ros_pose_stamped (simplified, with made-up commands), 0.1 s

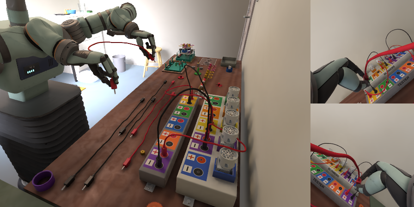R 583 -133 238, 42 21 -88, 90 0 43, 2, tips 12 29 104, 13 49 105, 5 38 53. L 584 127 239, 42 -20 -89, -90 1 -43, 2, tips 13 -29 104, 13 -50 105, 6 -38 52. Base. Camera 864 -508 437, -33 79 -51, 93 38 -1
right_pose: {position: {x: 0.5827, y: -0.1327, z: 0.2383}, orientation: {x: 0.670, y: 0.702, z: 0.227, w: 0.083}}
right_gripper: {position: 0.0022}
right_thumb: {thumb_x: 0.0119, thumb_y: 0.0289, thumb_z: 0.1040}
right_index: {index_x: 0.0133, index_y: 0.0493, index_z: 0.1048}
right_middle: {middle_x: 0.0053, middle_y: 0.0381, middle_z: 0.0528}
left_pose: {position: {x: 0.5836, y: 0.1272, z: 0.2395}, orientation: {x: -0.669, y: 0.704, z: -0.224, w: 0.083}}
left_gripper: {position: 0.0018}
left_thumb: {thumb_x: 0.0127, thumb_y: -0.0292, thumb_z: 0.1044}
left_index: {index_x: 0.0131, index_y: -0.0496, index_z: 0.1054}
left_middle: {middle_x: 0.0057, middle_y: -0.0375, middle_z: 0.0522}
base: {forward: 0.0000, left: 0.0000, turn_left: 0.000}

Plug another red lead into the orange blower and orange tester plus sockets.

right_pose: {position: {x: 0.5905, y: -0.1297, z: 0.2341}, orientation: {x: 0.671, y: 0.702, z: 0.224, w: 0.081}}
right_gripper: {position: 0.0000}
right_thumb: {thumb_x: 0.0130, thumb_y: 0.0374, thumb_z: 0.1018}
right_index: {index_x: 0.0142, index_y: 0.0418, index_z: 0.1022}
right_middle: {middle_x: 0.0053, middle_y: 0.0382, middle_z: 0.0527}
left_pose: {position: {x: 0.5915, y: 0.1303, z: 0.2344}, orientation: {x: -0.670, y: 0.704, z: -0.222, w: 0.080}}
left_gripper: {position: 0.0000}
left_thumb: {thumb_x: 0.0141, thumb_y: -0.0372, thumb_z: 0.1020}
left_index: {index_x: 0.0147, index_y: -0.0410, index_z: 0.1024}
left_middle: {middle_x: 0.0057, middle_y: -0.0376, middle_z: 0.0522}
base: {forward: 0.0395, left: 0.0131, turn_left: 0.000}
